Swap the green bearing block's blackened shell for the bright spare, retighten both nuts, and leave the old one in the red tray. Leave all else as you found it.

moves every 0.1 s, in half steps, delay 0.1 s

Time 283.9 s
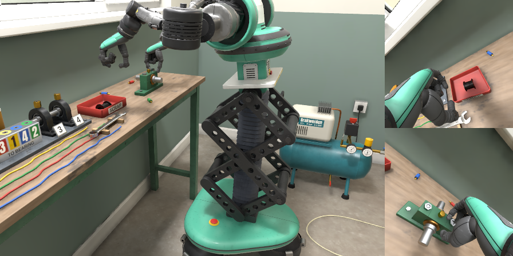C524 R453581611495600502407494536016t515524625i516568625m506544575r490540566l479539560e516504671 L428564529500600500598500481017t517476606i517430608m506457574r490460566l479461559e491519447

R509500517
R510502515i499497499
R516502513
R518500508i499494498
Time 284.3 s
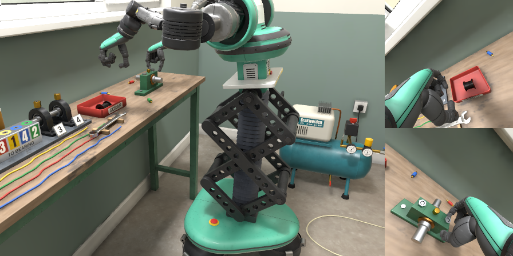C524 R454581615494600502407494536019t515524625i515574626m506544575r490540566l479539560e520504674 L428564529500600500598500481017t517476606i517430608m506457574r490460566l479461559e491519447

R521500500i500492498
R518500492i500491498e499494497
R516500484i501490499
R518498476i502489499
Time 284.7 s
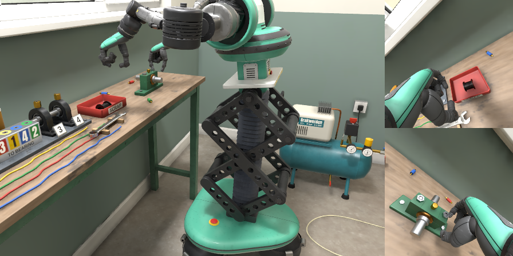C524 R457581616494600503407493537020t515524625i514575625m506544575r490540566l479539560e521504675 L428564529500600500598500481017t517476606i517430608m506457574r490460566l479461559e491519447

R519500467i502487498
R503500458i503484498
R480498450i503486498
R460498461i502490498
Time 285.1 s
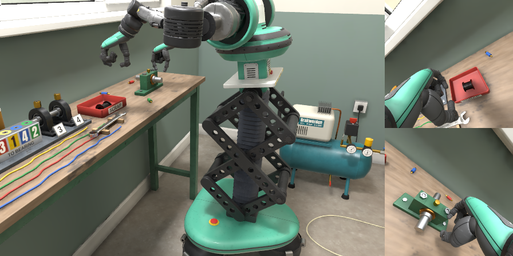C524 R458581610494600502407493537014t515524625i516563624m506543574r490540566l479539560e517504672 L429564530499600500598501481017t517476606i517430608m506457574r490460566l479461559e491519447

R459502500i499503501
R480500523i499507502
R504498530i499507502
R510498526i500505500
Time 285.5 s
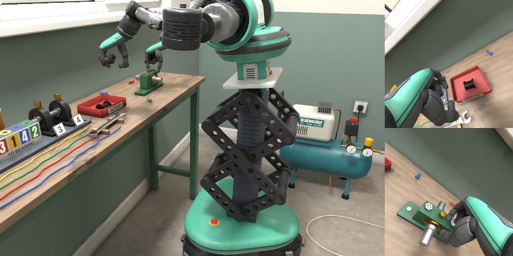C524 R453582611495600503407494536015t515524625i516566625m506544575r490540566l479539560e516504671 L428564529500600500598500481017t517476606i517430608m506457574r490460566l479461559e491519447

R508500518i499502500
R509502517
R514500512i499496499
R518500508i499494499
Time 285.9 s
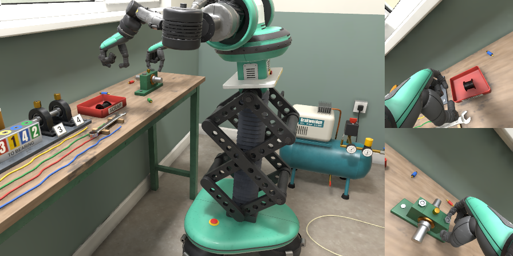C524 R454581615494600502407494536019t515524625i515574626m506544575r490540566l479539560e520504674 L428564529500600500598500481017t517476606i517430608m506457574r490460566l479461559e491519447

R521500500
R518500492i500492499
R516500484i501490498
R518500476i502489498
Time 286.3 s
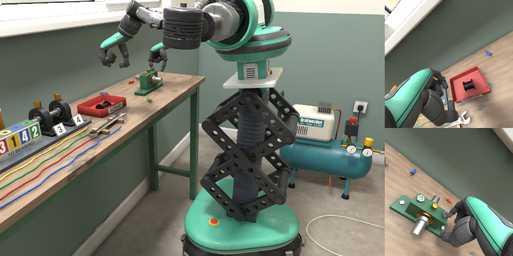C524 R457581616494600503407493536020t515524625i513576626m506544575r490540566l479539560e521504676 L428564529500600500598500481017t517476606i517430608m506457574r490460566l479461559e491519447

R519502470i502486498
R505502459i503483497
R487506454i503481497
R470506463i504477497
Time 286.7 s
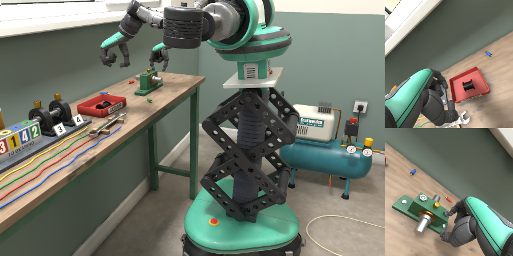C524 R458581613493600504408492539024t515524625i513582626m506544575r490540566l479539560e519504674 L428564530499600500598500481017t517476606i517430608m506457574r490460566l479461559e491519447

R469508490i504474496e491496492
R482502515i502489498
R500498528i499506502
R509500528i498511503
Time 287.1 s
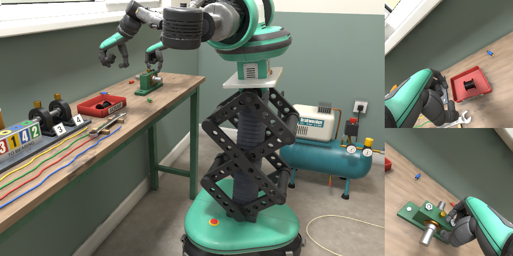C524 R453582612494600502407494536012t515524625i517559623m506544575r490540566l479539560e517504672 L428564528500600500598500481017t517476606i517430608m506457574r490460566l479461559e492519447

R506498522i498511502
R507500524i497512502
R512500527i497514502
R516500525i496515502
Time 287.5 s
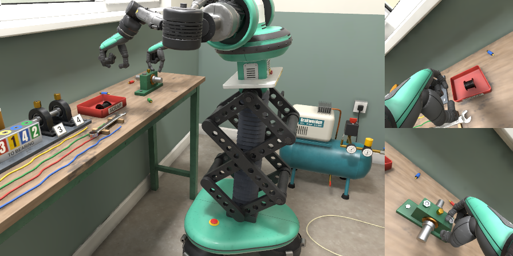C524 R455581612494600501406494534014t515524625i519563624m506544575r490540566l479539560e519504674 L428565528500600500598500481017t517476606i517430608m506457574r490460566l479461559e492519447

R517502523i495515502
R516502520
R515502518i493511501
R517496523i492508500
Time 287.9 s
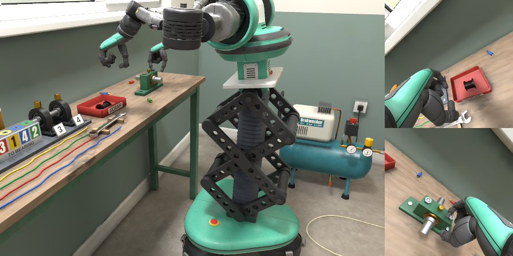C524 R457581611494600501406494533018t515524625i520572626m506544575r490540566l479539560e520504675 L428564528500600500598500481017t517476606i517430608m506457574r490460566l479461559e492519447

R519490527i491505500
R514482528i490502499
R502476529i490501499
R465484513i496501499
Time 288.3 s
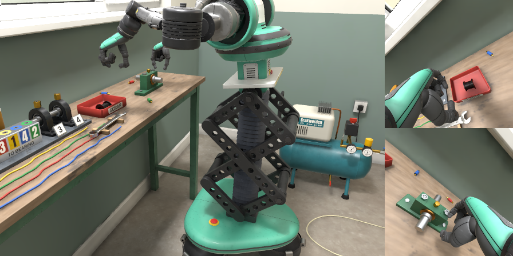C524 R460578615494600502406494535020t515524625i513575626m506544575r490540566l479539560e523503676 L428564529500600500598500481017t517476606i517430608m506457574r490460566l479461559e491519447

R435492502i500495499
R447498496i501494499
hold
Ri501497500
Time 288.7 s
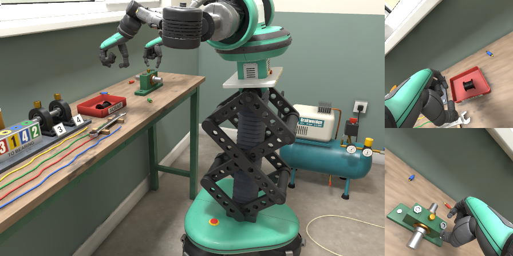C524 R450577615495600502407494536018t515524625i514571625m506543574r490540566l479539560e520502674 L428565529500600500598500481017t517476606i517430608m506457574r490460566l479461559e491519447

R503498502499500502500
R501498498
R504500484
R508504473
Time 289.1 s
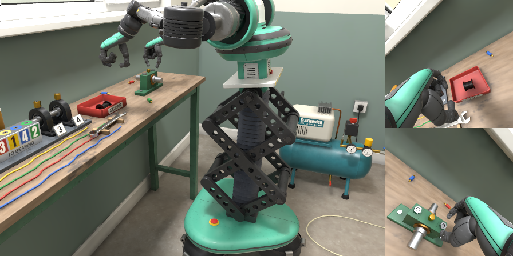C524 R451577615494600502407494536017t515524625i515570625m506543574r490540566l479539560e520502674 L428564529500600500598500481017t517476606i517430608m506457574r490460566l479461559e491519447

R508518477
R505528491
R510522506
R515508515
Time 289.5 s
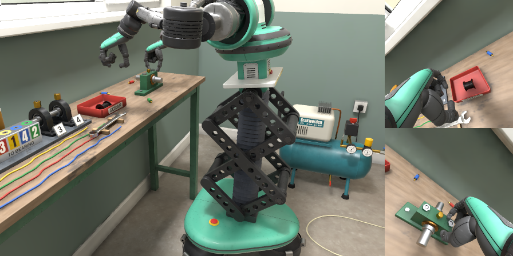C524 R452581611494600502407494536017t515524625i515570625m506543574r490540566l479539560e517504672 L428564529500600500598500481017t517476606i517430608m506457574r490460566l479461559e491519447

R514500517
R510500519
R512502516i499495499
R516502513i499493499
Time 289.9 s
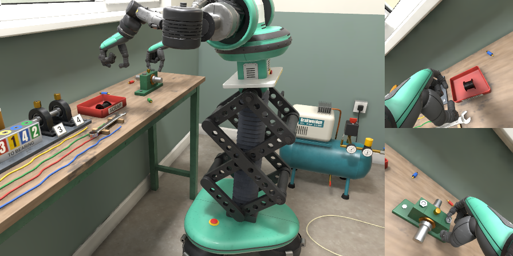C524 R454581614494600502407493535020t515524625i515575626m506544575r490540566l479539560e519504674 L428564529500600500598500481017t517476606i517430608m506457574r490460566l479461559e491519447

R519500506i500491499
R519500499i501490499
R517500491i501489498
R516500484i502488498
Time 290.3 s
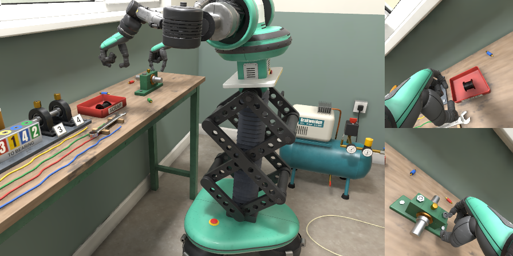C524 R457581616494600502407493536020t515524625i514575626m506543575r490540566l479539560e522504676 L428564529500600500598500481017t517476606i517430608m506457574r490460566l479461559e491519447

R518498476i502487498e491494492
R515498469i502489498e484492487
R498498462
R479498468i500503501
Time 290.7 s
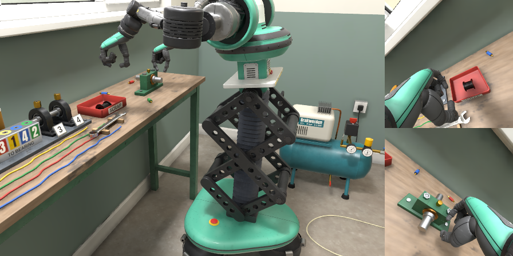C524 R460581611494600502407494536014t515524625i516562624m506543574r490540566l479539560e520504674 L428564529500600500598500481017t517476606i517430608m506457574r490460566l479461559e491519447

R467500489i499506502
R462500511i499506501
R480500523
R501498526
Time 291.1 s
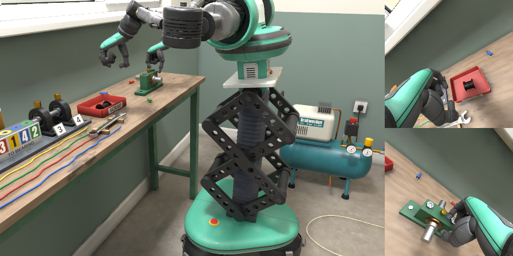C524 R453582610494600502407494536016t515524625i515568625m506544575r490540566l479539560e516504671 L428564529500600500598500481017t517476606i517430608m506457574r490460566l479461559e491518447

R510498524i500501500
R509500521i499500500
R512504520
R516504516i499496500
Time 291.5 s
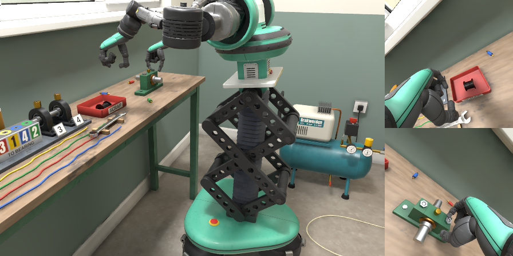C524 R454581614493600502407493535019t515524625i516573626m506544575r490540566l479539560e519504674 L428564528500600500598500481017t517476606i517430608m506457574r490460566l479461559e492518447

R518504508i499494500
R520504497i500492499
R518502492i501491499
R517502486i501489498
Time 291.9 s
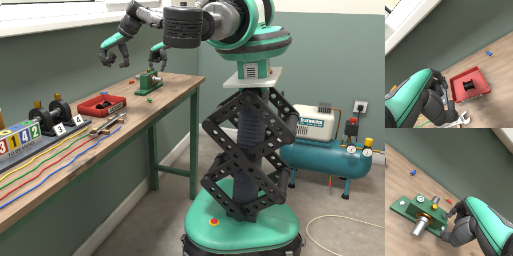C524 R457581616493600502407493536020t515524625i514575626m506544575r490540566l479539560e522504676 L428564529500600500598500481017t517476606i517430608m506457574r490460566l479461559e491518447

R519496490i502488498
R521490496i502488498
R513484498
R497480501i500502501
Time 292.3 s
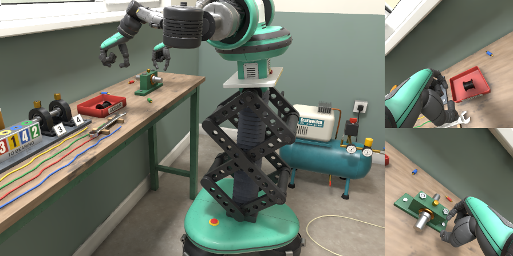C524 R460580615494600502407493536014t515524625i516564624m506543574r490540566l479539560e523503676 L428564529500600500598500481017t517476606i517430608m506457574r490460566l479461559e491519447

R464484503i499506501
R435492505
R448498503
hold
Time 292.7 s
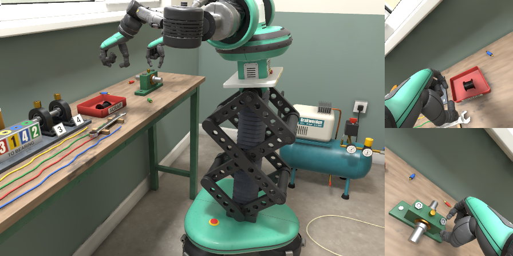C524 R452577615494600502407494536017t515524625i515568625m506544575r490540566l479539560e521502675 L428564529500600500598500481017t517476606i517430608m506457574r490460566l479461559e491518447

hold
hold
hold
hold
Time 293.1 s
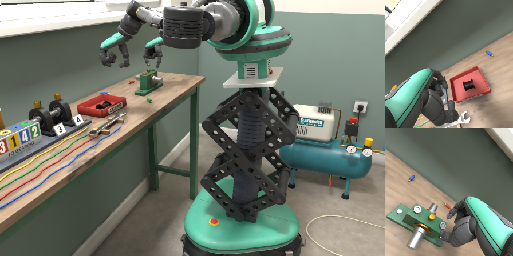C524 R451577615494600502407494536017t515524625i515569625m506544575r490540566l479539560e520502674 L428564529500600500598500481017t517476606i517430608m506457574r490460566l479461559e491518447

R498498499
R500496500
R505488507
R513482521
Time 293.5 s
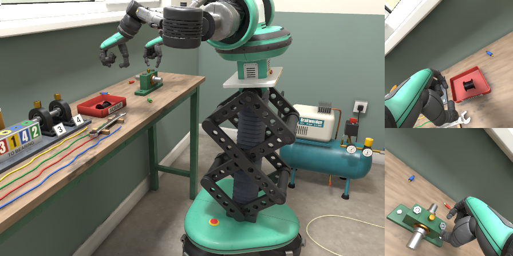C524 R451577616494600502407494536017t515524625i515569625m506544575r490540566l479539560e520502674 L428564529500600500598500481017t517476606i517430608m506457574r490460566l479461559e491518447

R526480547500504500500e552488529
R541482571500506500500
R551482586500506500500
R555484590500508500500
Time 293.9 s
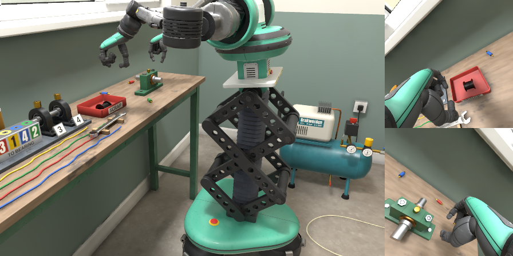C524 R457573627494600502408494538017t515524625i515569625m506544575r490540566l479539560e530501680 L428564529500600500598500481017t517476606i517430608m506457574r490460566l479461559e491518447

R556486593500508500500
R556486593501508498500
R554486592501508498500
R555486590500506500500
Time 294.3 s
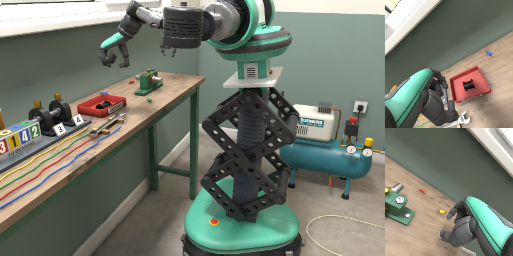C524 R469569646494600502410493543017t515524625i515569625m506544575r490540566l479539560e556507689 L428564529500600500598500481017t517476606i517430608m506457574r490460566l479461559e492518447

R554484592500506500500
R555484595501508498500
R554484592501508498500
R551488586500508500500
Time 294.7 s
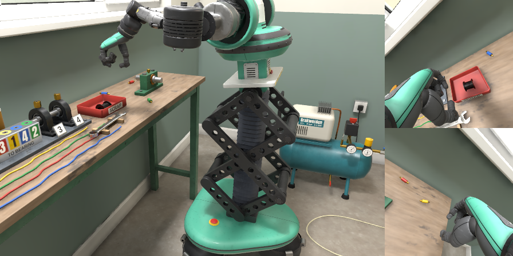C524 R481566666494600503412494548017t515524625i515569625m506544575r490540566l479539560e581518688 L428564529500600500598500481017t517476606i517430608m506457574r490460566l479461559e491518447

R540490568500506500500e557544472
R526492547e536530481
R512496523501502498500
hold
